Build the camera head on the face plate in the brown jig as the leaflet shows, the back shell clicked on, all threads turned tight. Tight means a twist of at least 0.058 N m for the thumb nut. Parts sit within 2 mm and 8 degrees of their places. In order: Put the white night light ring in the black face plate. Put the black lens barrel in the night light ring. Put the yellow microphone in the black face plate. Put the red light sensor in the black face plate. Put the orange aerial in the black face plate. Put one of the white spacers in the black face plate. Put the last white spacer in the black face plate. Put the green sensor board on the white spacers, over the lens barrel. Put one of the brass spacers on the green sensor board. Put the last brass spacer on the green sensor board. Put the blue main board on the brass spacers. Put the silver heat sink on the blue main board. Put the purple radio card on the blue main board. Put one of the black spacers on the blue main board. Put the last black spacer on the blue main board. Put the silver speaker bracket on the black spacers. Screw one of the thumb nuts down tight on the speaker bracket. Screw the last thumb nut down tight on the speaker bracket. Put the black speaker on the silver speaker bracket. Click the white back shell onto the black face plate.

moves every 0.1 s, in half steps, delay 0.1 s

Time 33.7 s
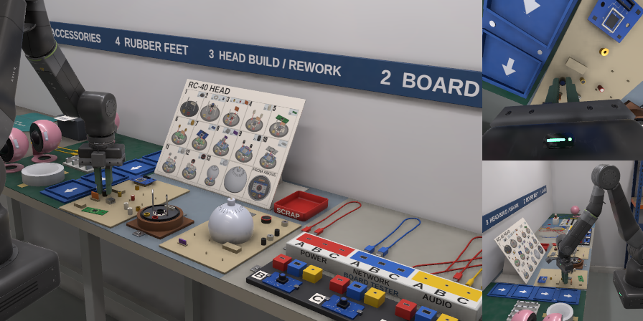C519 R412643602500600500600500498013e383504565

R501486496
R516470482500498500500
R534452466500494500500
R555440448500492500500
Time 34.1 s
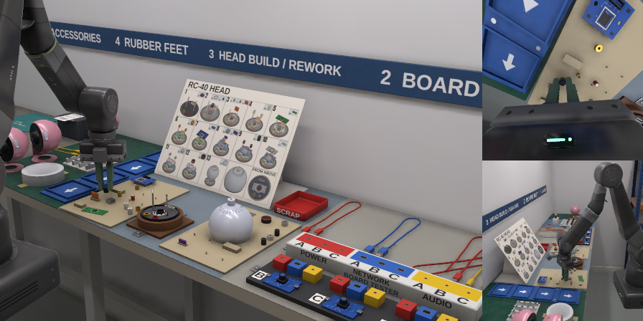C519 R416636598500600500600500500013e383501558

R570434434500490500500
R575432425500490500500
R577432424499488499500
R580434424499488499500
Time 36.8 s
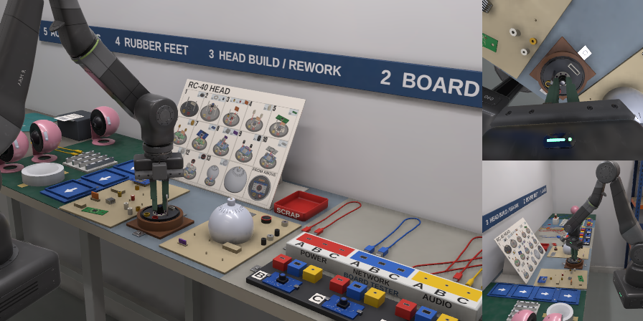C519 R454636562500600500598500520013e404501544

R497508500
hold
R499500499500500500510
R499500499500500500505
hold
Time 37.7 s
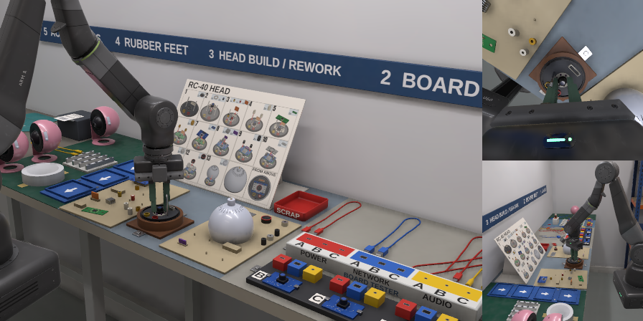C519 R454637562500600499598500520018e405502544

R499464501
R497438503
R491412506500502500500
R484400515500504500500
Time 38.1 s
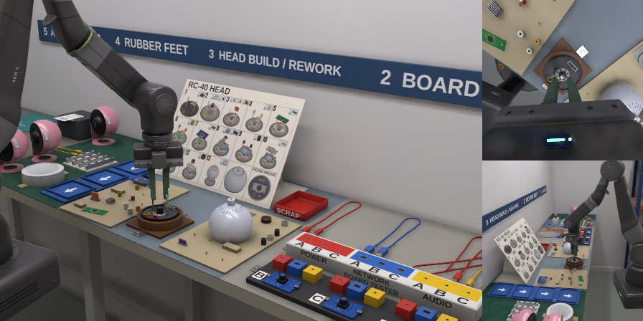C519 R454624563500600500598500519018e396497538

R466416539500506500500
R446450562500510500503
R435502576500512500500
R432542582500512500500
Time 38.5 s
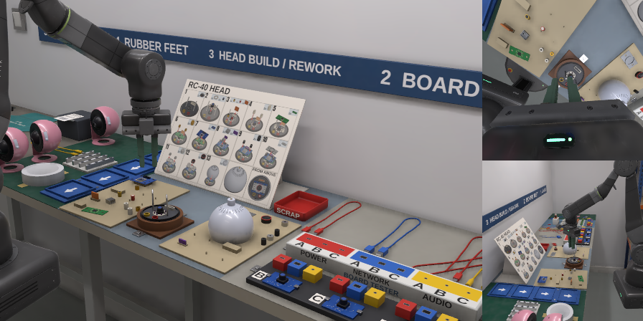C519 R443613575500600500599500512018e386494536

R432562582501512501500
R432564579501514501503
R435566576501514501500
R440568570503510500500
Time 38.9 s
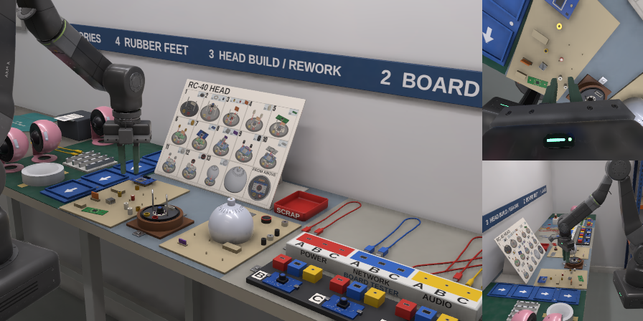C519 R429627593500600499600500502021e386498550

R454564553501508499500
R469554534500506500500
R484534515
R496516504
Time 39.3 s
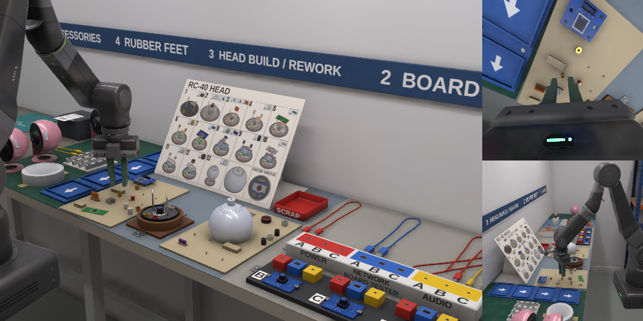C519 R421638602500600499600500498021e386504562

hold
hold
hold
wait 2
R500510497
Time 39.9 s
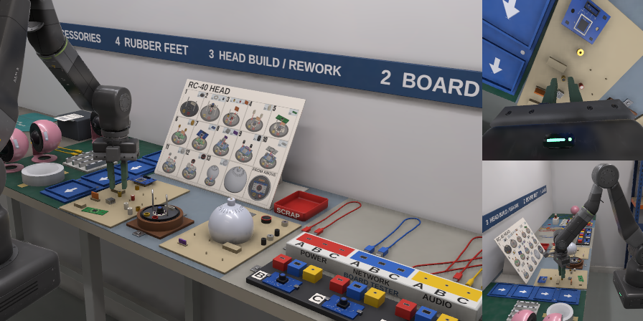C519 R422639602500600500600500498021e387504562

R503520497
R503520497
R500514497
hold
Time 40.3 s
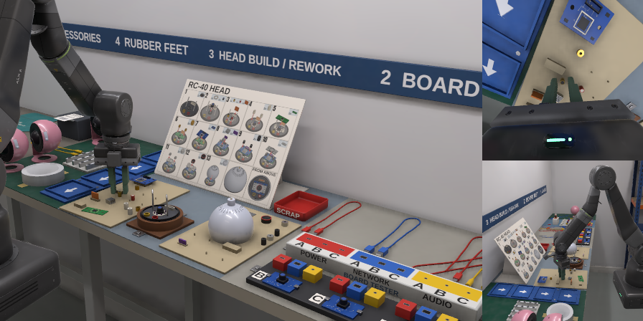C519 R422643601500600500600500498021e388506565

hold
R500500500500500500486
hold
R499498499
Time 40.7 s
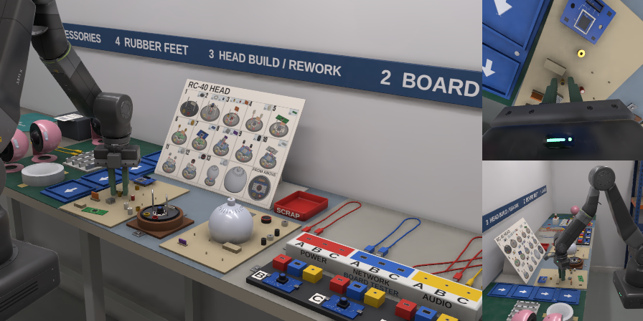C519 R422643601500600499600500498021e389506566

hold
hold
hold
hold
R499500499501500501497
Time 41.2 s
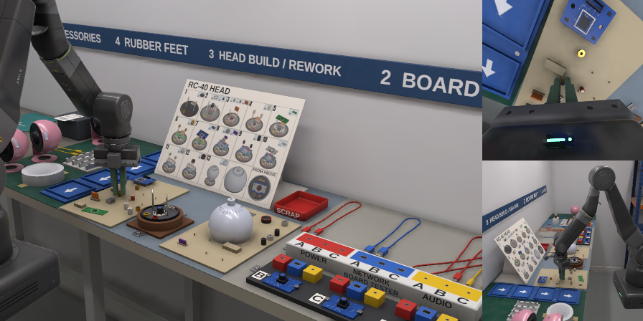C519 R422643601500600499600500498009e388506566

hold
hold
R500494497
R501488496
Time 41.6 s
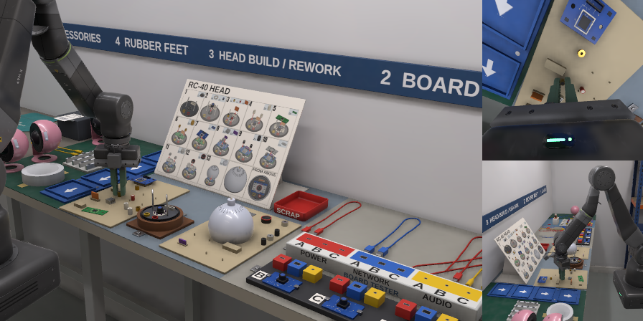C519 R422643601499600500600501498009e389506565

R511472480501504499500
R523456461500508500500
R534444435500514500500
R544440420500516500500
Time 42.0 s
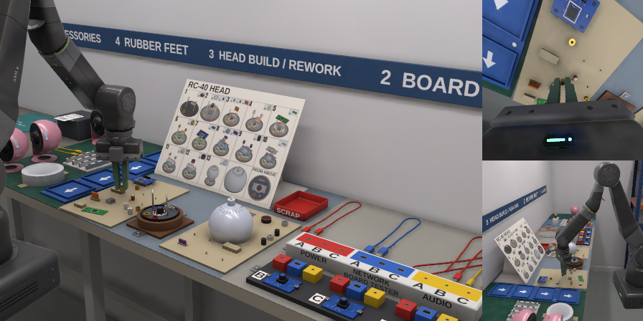C519 R427634593500600500600500492009e388501555

R551438410500518500500
R554440407500520500500
R554446404499520499500
R554460404497520500500
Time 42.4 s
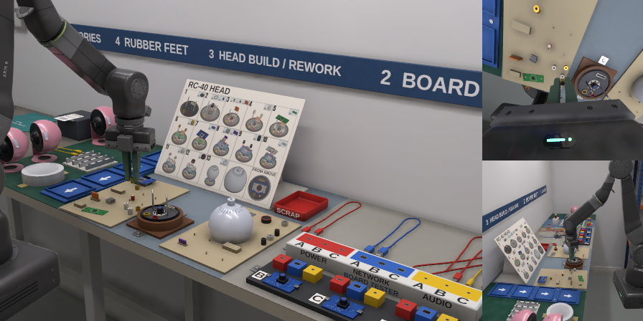C519 R439621573499600501597501477009e387494537

R547508420497516500500
R537558438499512499500
R521574465
R507562487500502500500
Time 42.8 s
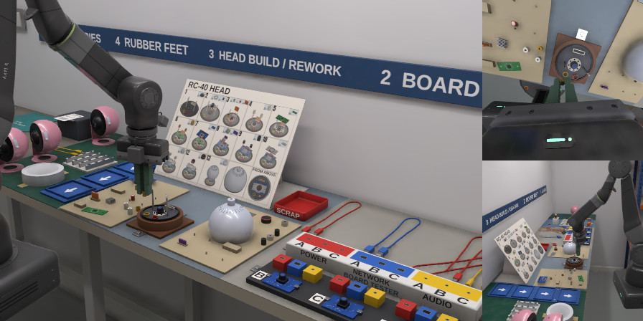C519 R447629559499600500595501468009e396497538

R499536496
R499514499
hold
hold
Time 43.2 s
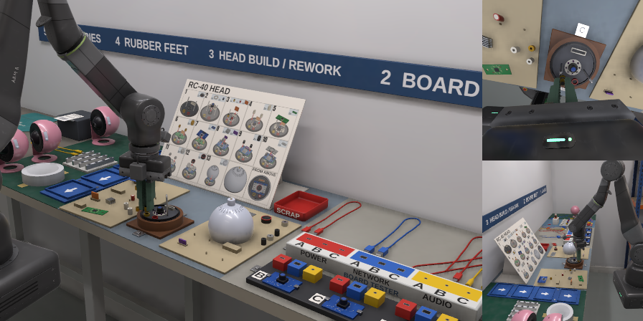C519 R447635559499600500595501468009e400499540

hold
R500504500
R500508500
R497508500
R497508500
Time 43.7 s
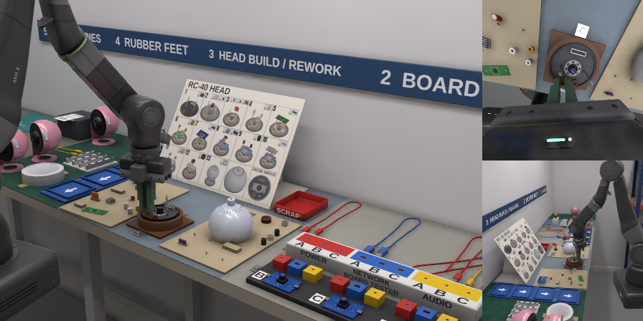C519 R447636559499600500595501468009e401499541

hold
R499500499
hold
hold
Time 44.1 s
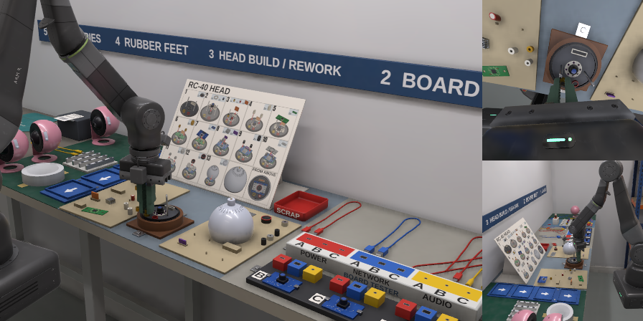C519 R447637559499600500595501468009e401500542

hold
R499502499
hold
R499502501
R499500501500500500505
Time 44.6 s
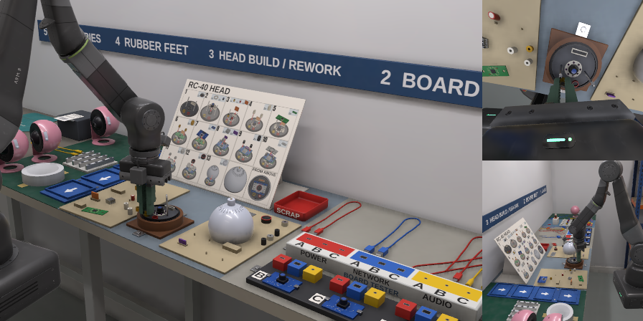C519 R447637559499600500595501468009e401500542

hold
R499500499
hold
hold
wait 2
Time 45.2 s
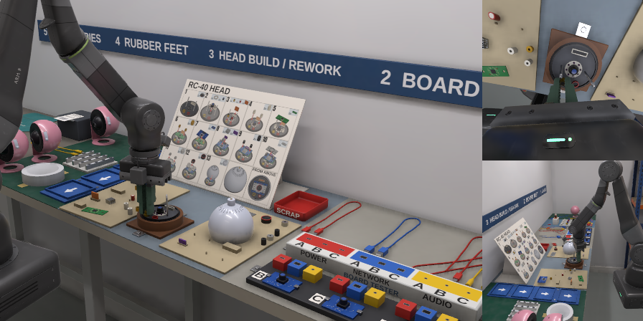C519 R447637559499600500595501468012e402500542

hold
hold
R499494499
R500484500
R499458501
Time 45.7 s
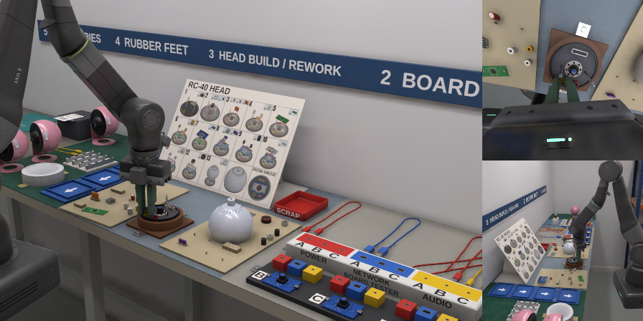C519 R447636559499600500595501468014e401499541

R494432506500502500500
R484416530
R474424556499504499506
R466476582499506499500
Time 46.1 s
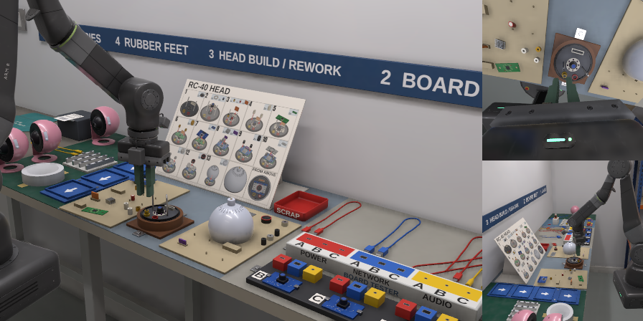C519 R445621563499600500594501467014e388494534

R458534597500506500500
R458562603500508500500
R458568597500508500500
R464564578501506501500
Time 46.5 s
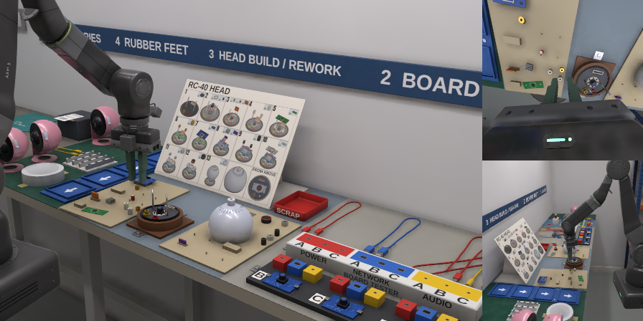C519 R436628584500600499592499462020e391499550

R474554556
R486536531503502500500
R494518511
R497506500
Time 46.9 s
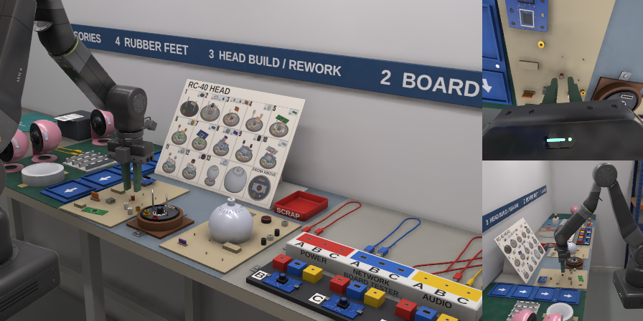C519 R432638595500600500591500460020e392504560

R499502499
hold
hold
hold
R499510499
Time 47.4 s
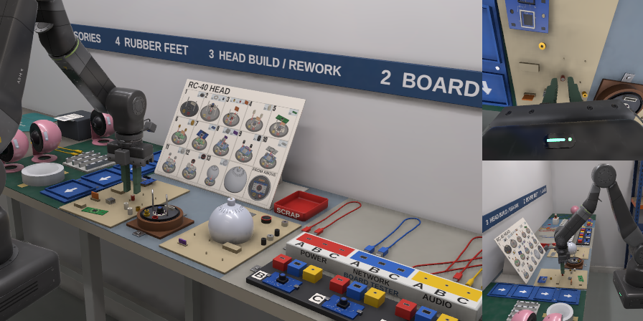C519 R432639595500600500591500459020e393504560

R499520499
R499518499
R500512500
R500508497
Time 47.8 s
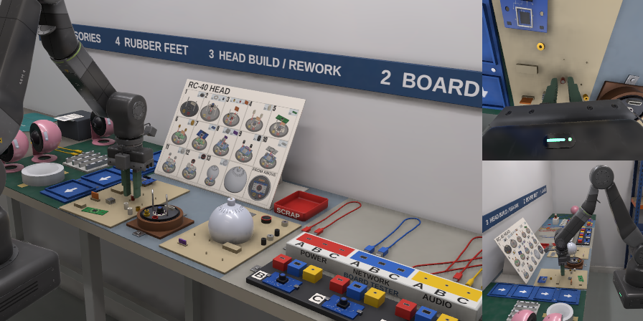C519 R432642595500600500591500459020e394506563

R500502497
R499498499
R499498499500500500487
hold
hold
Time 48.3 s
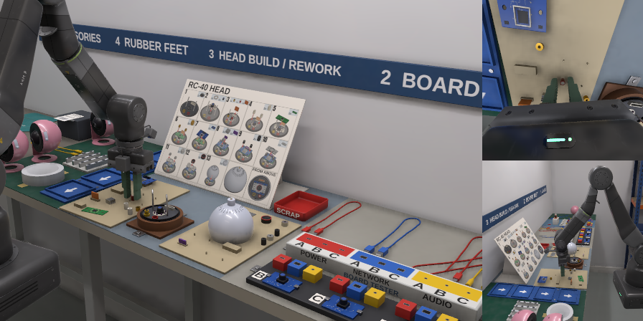C519 R432643595500600500591500459020e394506563

hold
hold
hold
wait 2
R499492499
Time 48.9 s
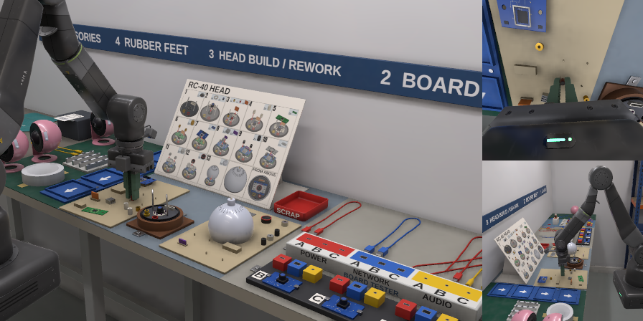C519 R432643595500600500591500459009e394506563

R500482497
R507458482
R517438460500502500500
R533430428500504500500
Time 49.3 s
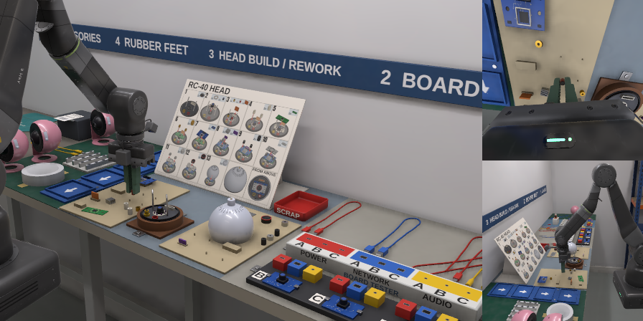C519 R434635591500600500591500459009e392502555

R546434404500506500500
R553440391500508500500
R556452389499508499500
R553488391497506500500
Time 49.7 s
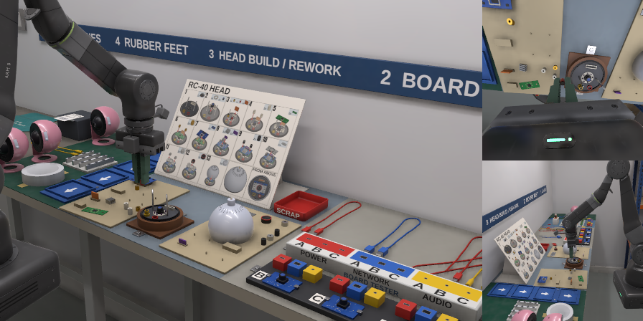C519 R445622569500600501589500454009e390495537

R547526403497504500500
R530556437499504499500
R513568470
R503550492
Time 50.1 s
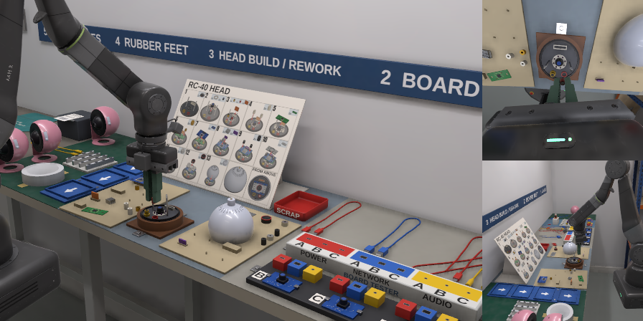C519 R452632554500600500588500452009e400498537

R500522500
R497506500500500500500
hold
hold
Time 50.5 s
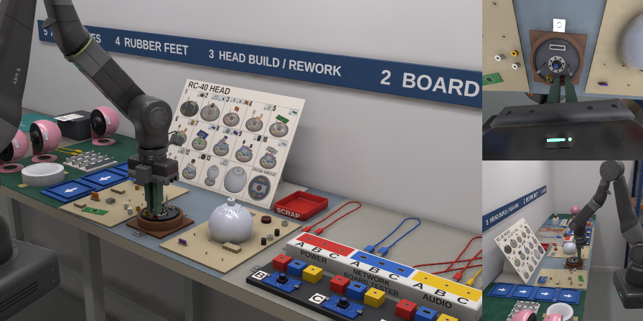C519 R452635554500600500588500452009e403499539

hold
R499504499
R499508499
R499508501
R499506501
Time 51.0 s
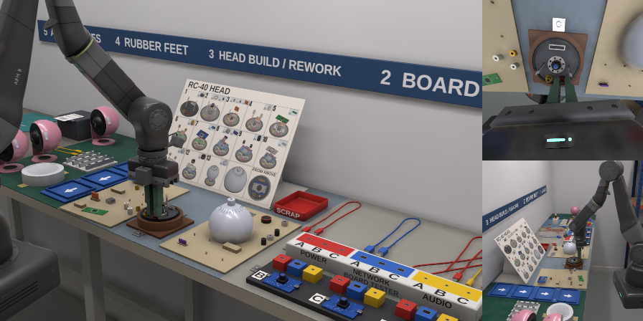C519 R452636554500600500588500452009e404500540

hold
R499500499
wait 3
R497502500
hold
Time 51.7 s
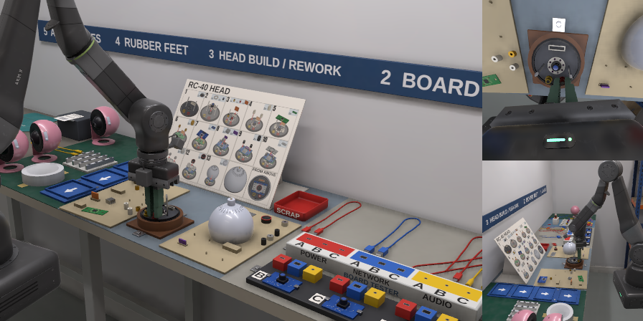C519 R452637554500600500588500452009e404500540

R499502499
R499500499500500500505
hold
hold
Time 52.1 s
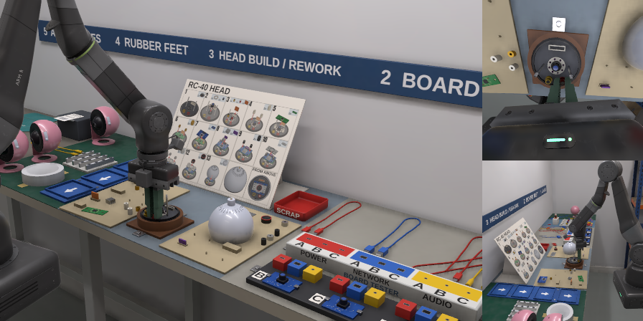C519 R452637554500600500588500452012e405501540

hold
hold
R499496499
R497492500
R497478500
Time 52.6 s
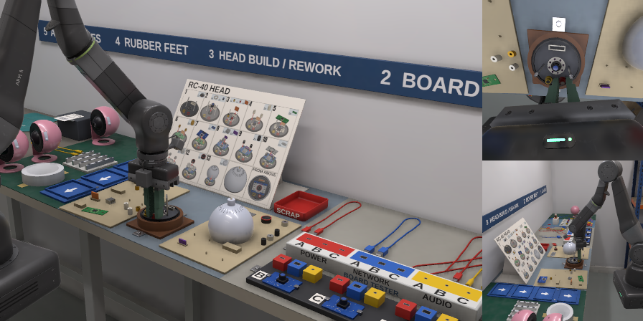C519 R452637554500600500588500452014e404500540

R493462504
R476458521500502500500
R453464544500504500517
R429484565500506500500
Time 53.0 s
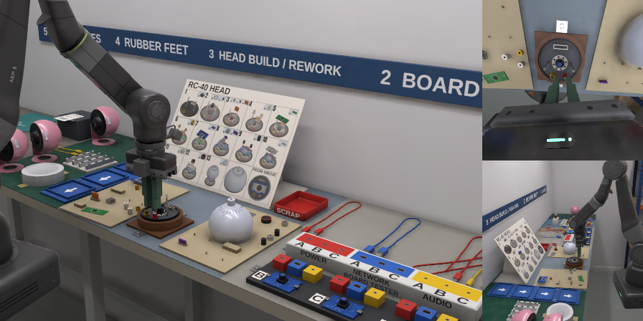C519 R449629557500600500587500451014e395496537

R409502579500506500500
R403512587500506500500
R403516587500508500500
R405520586501508501500
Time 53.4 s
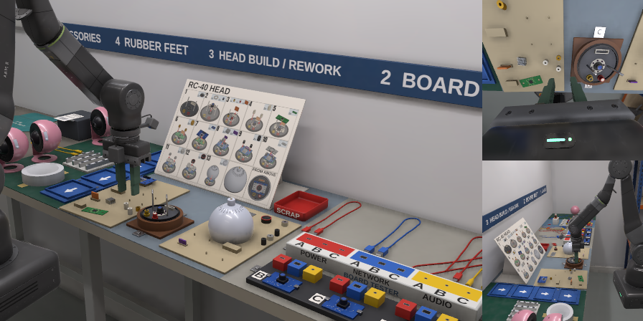C519 R429630575500600499584499446031e386496544

R408520580501506501500
R422522569501506501500
R440524553
R466518531501502501500
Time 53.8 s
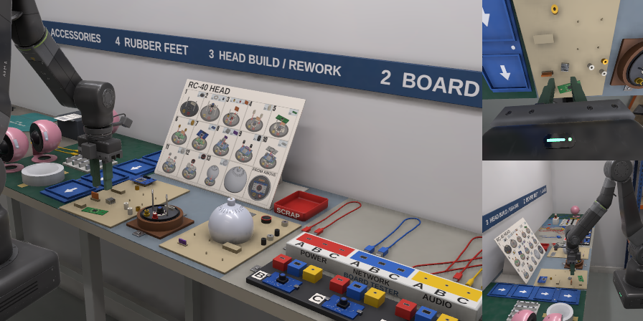C519 R411635592500600499582499442031e379498554

R487512510
R499506501
hold
hold
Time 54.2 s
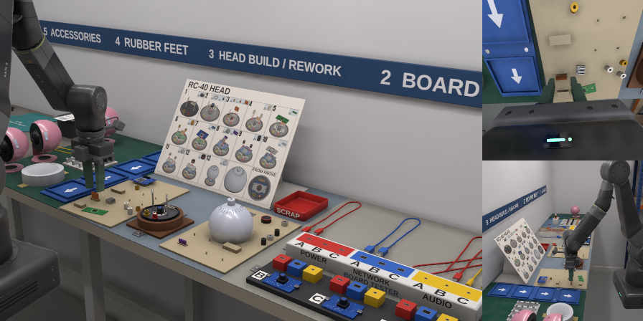C519 R408637594500600499581500442031e379499556

hold
hold
R497512500
R496522501
R496522501
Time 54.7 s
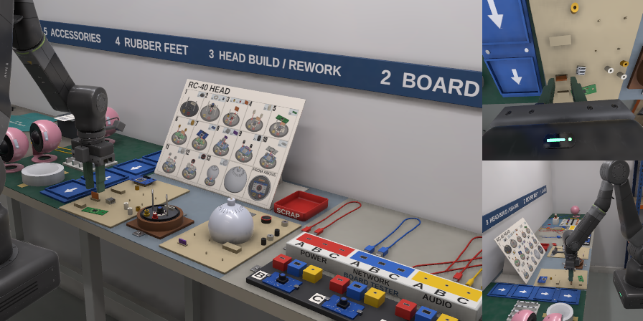C519 R408639594500600500581500442031e380501559

R497516500
R499510499
hold
hold
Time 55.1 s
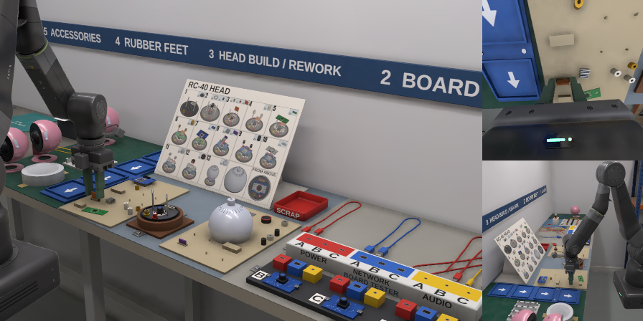C519 R407642595500600500581500442031e380502561

R500498497501500499486
hold
hold
hold
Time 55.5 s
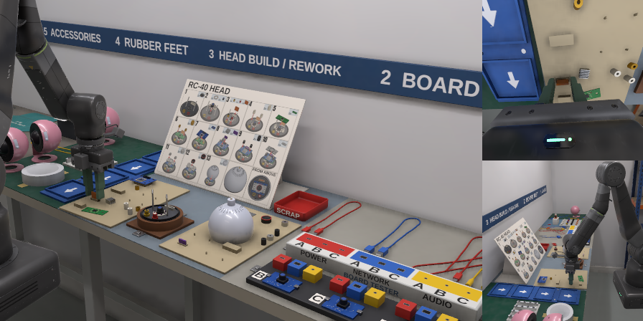C519 R407642595500600500581500442031e380502561

hold
hold
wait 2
R499496499
R499492499
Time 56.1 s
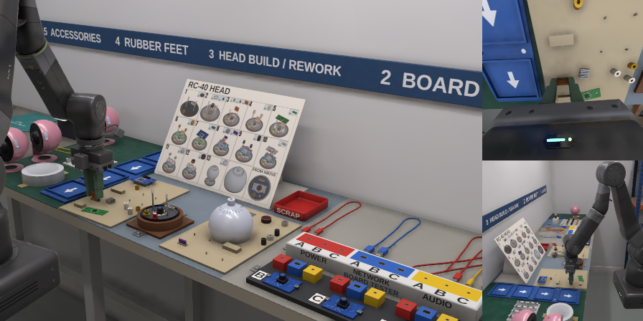C519 R407642595500600500581500442023e380502560

R501478499
R507464496
R526458486
R550458473500502500500
